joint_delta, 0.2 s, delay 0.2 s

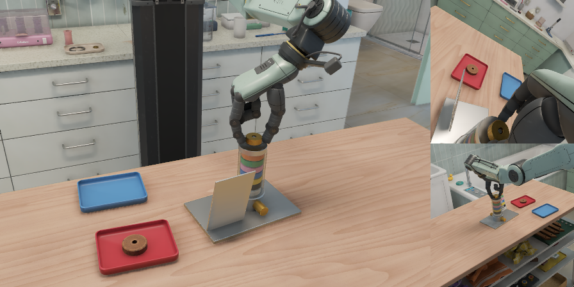R joints -11 54 38 -36 -105 106, 760 12 1027, 0 0 -100, -17 -99 0, 19, tips 20 29 149, 20 81 150, 9 54 75, -13 52 67. Torso joints 769. Camera 1489 -292 1438, -84 26 -48, 28 96 3

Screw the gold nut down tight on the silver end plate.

R500403692478539284504t500497499i499503500m500498506r500497505
